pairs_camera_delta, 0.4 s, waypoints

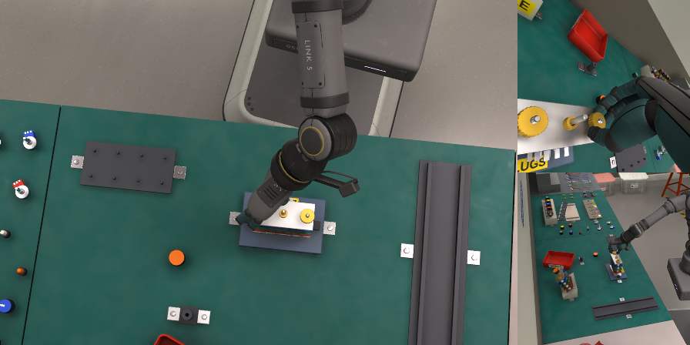R 5 58 1248, -10 15 98, -74 65 -18, 15, tips 12 29 103, 20 56 105, 3 56 105. Base. Camera 1344, -1 -21 -98

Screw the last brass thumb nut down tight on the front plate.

position x=-1 y=+3 z=-2 rotation rx=+0.6 ry=-0.1 rz=-0.4 grip=+4 thumb thumb_x=-1 thumb_y=-2 thumb_z=+0 index index_x=-2 index_y=+3 index_z=+0 middle middle_x=+0 middle_y=+3 middle_z=+1 | base forward=+0 left=+0 turn_left=+0.0
